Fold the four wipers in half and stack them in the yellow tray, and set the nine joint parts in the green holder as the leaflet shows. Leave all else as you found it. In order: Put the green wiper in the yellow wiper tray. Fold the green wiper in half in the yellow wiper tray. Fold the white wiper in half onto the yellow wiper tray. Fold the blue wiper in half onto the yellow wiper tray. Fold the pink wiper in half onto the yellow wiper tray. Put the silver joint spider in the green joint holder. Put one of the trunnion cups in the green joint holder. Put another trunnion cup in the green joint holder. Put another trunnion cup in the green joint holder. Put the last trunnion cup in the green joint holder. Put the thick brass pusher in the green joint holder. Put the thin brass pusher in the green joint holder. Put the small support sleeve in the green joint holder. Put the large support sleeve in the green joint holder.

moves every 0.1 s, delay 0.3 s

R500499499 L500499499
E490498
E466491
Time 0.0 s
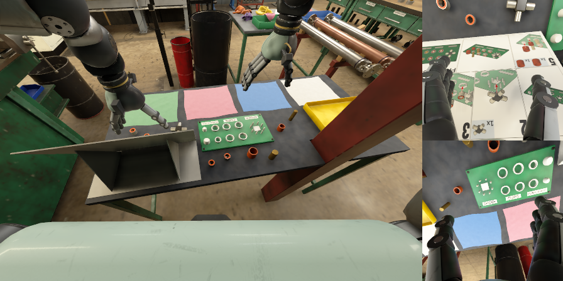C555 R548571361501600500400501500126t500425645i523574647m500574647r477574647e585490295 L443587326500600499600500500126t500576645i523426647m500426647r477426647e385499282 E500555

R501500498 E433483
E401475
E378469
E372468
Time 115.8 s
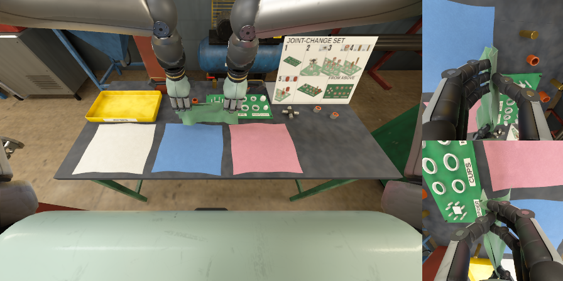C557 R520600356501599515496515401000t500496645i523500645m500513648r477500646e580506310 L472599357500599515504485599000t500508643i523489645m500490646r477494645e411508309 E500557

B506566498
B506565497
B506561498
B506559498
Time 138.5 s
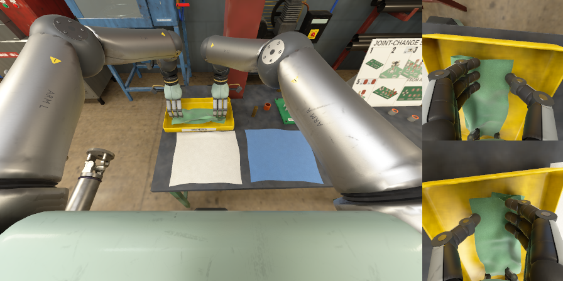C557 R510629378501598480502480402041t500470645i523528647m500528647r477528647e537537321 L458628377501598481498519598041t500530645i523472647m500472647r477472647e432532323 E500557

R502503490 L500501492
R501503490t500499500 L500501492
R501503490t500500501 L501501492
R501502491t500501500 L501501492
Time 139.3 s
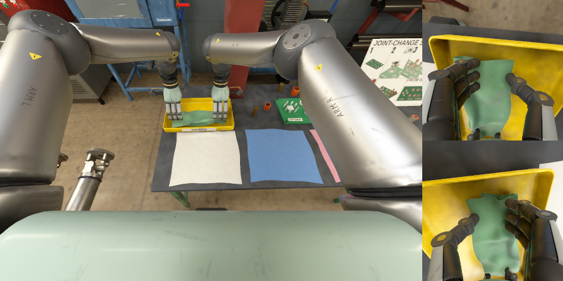C557 R510629373501598481502481402042t500469645i523528647m500528647r477528647e544533322 L458628372501598481498519598041t500530645i523472647m500472647r477472647e427530322 E500557

hold
hold
R502504496503500500500 L500502497503500501500e497498499
R502505495507500500500t500501500 L500503496507500501500e486495496
R502505495508500500500 L500503496509500500500
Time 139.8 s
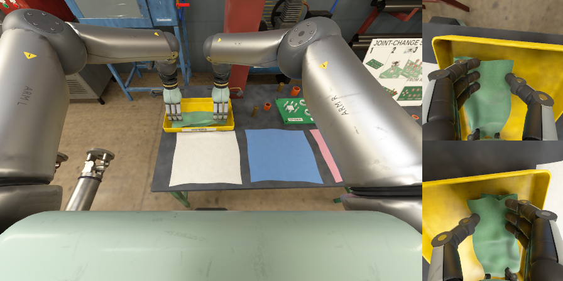C557 R510629372500598480502480402041t500470645i523528647m500528647r477528647e545533322 L458628371501598481498519598041t500530645i523472647m500472647r477472647e426530322 E500557

R501504496508500500500 L500503497508500500500
Rt500499501 L500502498505500500500
Lt500501501
R501502498500501500500
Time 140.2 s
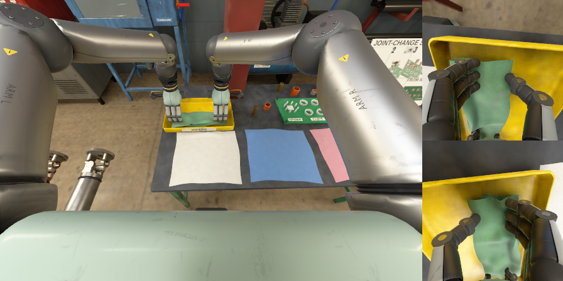C557 R511630372500600491502491400040t500471645i523528647m500528647r477528647e555530322 L458629370500600491498509600040t500529645i523472647m500472647r477472647e418528320 E500557

hold
hold
R501502497t500502500i500498500m500498500r500498500 L500500498t500499500i500502500m500502500r500502500
Rt500506500i500495500m500495500r500495500 L500501497t500495500i500505500m500506500r500505500
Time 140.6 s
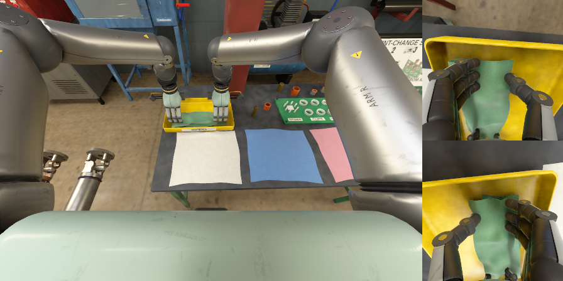C557 R511630371500600494502494400040t500471645i523528647m500528647r477528647e556530322 L458629370500600494498506600039t500529645i523472647m500472647r477472647e417527319 E500557

R501502496t500509500i500492500m500492500r500491500 L500501496t500491500i500508500m500509500r500509500
R501502495t500511500i500489500m500490500r500489500 Lt500489500i500511500m500511500r500511500
R501502495t500502500i500499500m500499500r500499500 L501500496t500498500i500501500m500502500r500501500
R501502496t500505498i500497499m500497499r500497499 L501500496t500494498i500503499m500503499r500503499
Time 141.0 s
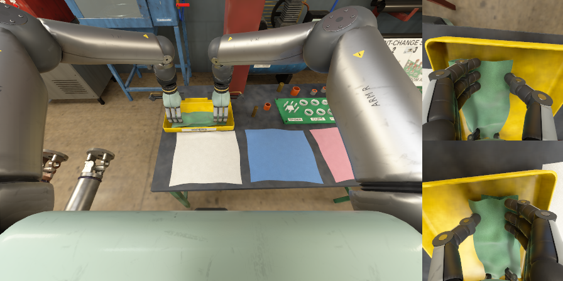C557 R511630371500600494501494400035t500473645i523526647m500525646r477525647e557529322 L458629370500600495498505600035t500527645i523474647m500475647r477475647e416527319 E500557

R501502496t500509498i500496499m500495499r500496499 L500500496t500491497i500505498m500505498r500505498
R501502495t500509497i500495499r500494499 L500500496i500506499
R501501495
R501501496t500505499i500497500m500497500 L501499497t500496499
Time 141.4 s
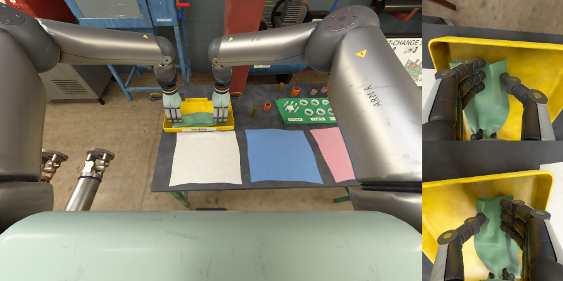C557 R511630370500600494501494400023t500479645i523520646m500520646r477520647e557529322 L458629369500600494498506600022t500521645i523480646m500481647r477480647e416527319 E500557

R501501497i500498500r500498499 L501500497t500497499i500502500m500502500r500502500
R501500497t500503500i500498500m500498500 L500500497m500502500
Rm500498500r500498500 Lt500498500m500502500r500502500
Ri500499500 Lt500498500i500501500m500502500
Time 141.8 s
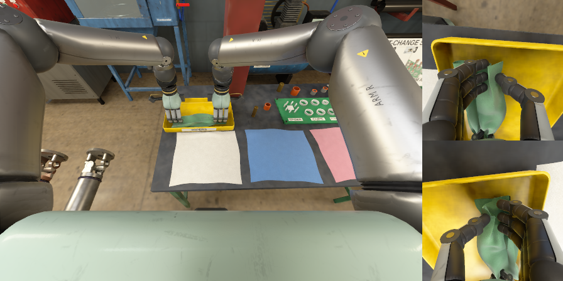C557 R511630369500600494501494400009t500488642i523515645m500515646r477514646e558529322 L458629367500600494498506600009t500512642i523485645m500486645r477486645e415527318 E500557

Li500501500
Rt500500501i500500501
Rt500498501 Lt500500501
Ri500501501m500501500r500501500 Lt500502501i500500501m500500501r500500501
